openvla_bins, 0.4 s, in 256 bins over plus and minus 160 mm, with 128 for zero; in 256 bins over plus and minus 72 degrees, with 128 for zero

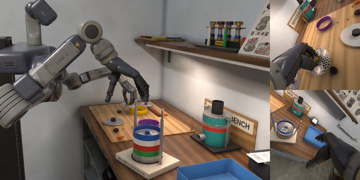R -29 25 878, -2 97 24, 97 -4 24, 96, tips 15 -12 123, 21 106 124, 4 106 125, -13 107 122, -28 104 102. L -42 82 1793, -2 97 23, -82 -15 56, 11, tips 15 -34 123, 21 -61 125, 4 -60 125, -13 -55 122, -28 -57 110. Base. Camera 589, 2 -97 -24

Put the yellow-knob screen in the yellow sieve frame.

128 128 128 128 128 128 255 128 128 128 128 128 128 128 128 128 128 128 128 128 128 128 170 125 142 128 113 125 0 127 134 130 128 125 129 128 126 128 128 128 128 128 128 128 128 128 128
